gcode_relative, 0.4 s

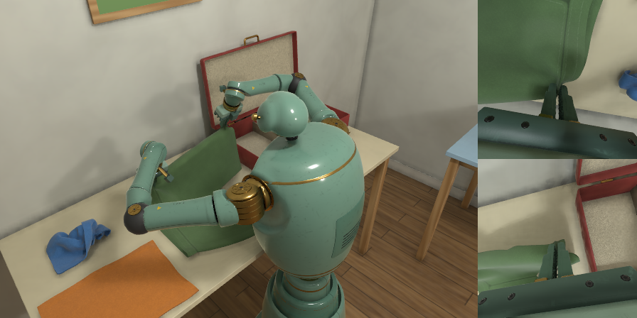R 548 -136 269, 47 -7 -88, -12 -99 2, 4. L 592 242 145, 38 -3 -92, 12 99 1, 6. Base. Camera -438 814 1037, 56 -59 -57, -74 -67 -4

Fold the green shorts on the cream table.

T1 G91 G1 X0.1 Y0.2 Z-0.2 A0.0 B0.0 C0.0 S0.0
T2 G91 G1 X0.1 Y0.0 Z-0.1 A0.0 B0.0 C0.0 S6.2
M100 (base) -67.8 8.1 0.0
